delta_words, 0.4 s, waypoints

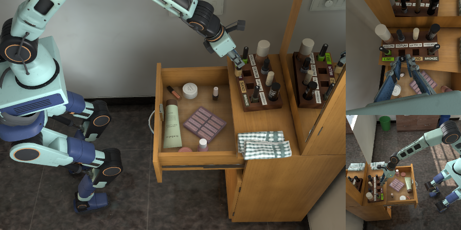R 172 938 853, 48 86 16, 31 0 -95, 17. Base. Camera 1817, -5 83 56, 100 6 0

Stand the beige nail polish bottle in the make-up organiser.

R right 38 down 5 near 30 tipnear 1 cw 14 close 7 B500500500
